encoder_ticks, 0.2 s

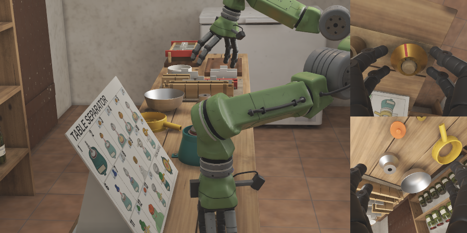R joints 10 -27 94 51 139 119 90, 542 -277 204, 34 -6 -94, 73 65 22, 126, tips 18 -71 146, 18 71 147, -18 71 147, -18 -71 147. L joints 40 29 32 30 145 110 27, 508 551 33, 1 0 -100, -21 98 0, 62, tips 19 39 146, 18 -39 146, -18 -39 146, -18 39 146. Torso joints 731. Base. Camera 476 1462 594, 11 -94 -32, -99 -10 -3
2160,1738,3113,2626,3632,3407,3066,126,18,-71,146,18,71,147,-18,71,147,-18,-71,147,2501,2381,2407,2384,3698,3295,2354,62,19,39,146,18,-39,146,-18,-39,146,-18,39,146,731,0,0,2048

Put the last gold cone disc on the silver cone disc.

2160,1738,3113,2626,3632,3407,3066,126,18,-71,147,18,71,147,-18,71,147,-18,-71,147,2501,2380,2408,2384,3698,3296,2354,46,19,29,146,18,-29,146,-18,-29,146,-18,29,146,731,0,0,2048
